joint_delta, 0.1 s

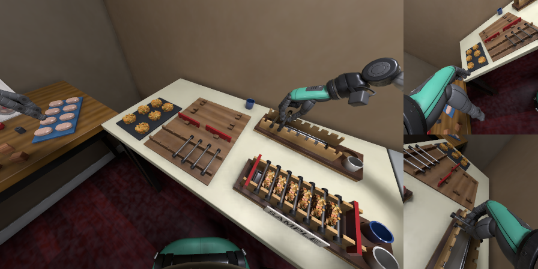R joints 92 81 -83 101 111 -56 -36, 508 -326 104, 5 4 -100, 66 75 6, 4, tips 15 38 125, 24 57 125, 6 57 126, -10 41 60, -21 40 54. L joints 70 123 -49 126 124 -60 -20, 346 394 220, 0 -1 -100, -90 43 0, 96, tips 15 12 123, 21 -106 124, 4 -106 125, -13 -107 122, -28 -104 102. Torso joints 234. Base. Camera 143 -3 424, 67 -2 -74, -3 -100 0

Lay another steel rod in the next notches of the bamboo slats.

R480511506446538490424496t501508498i499497499m500497499r500500500l500500500 L500500500499500500500500 B500500500
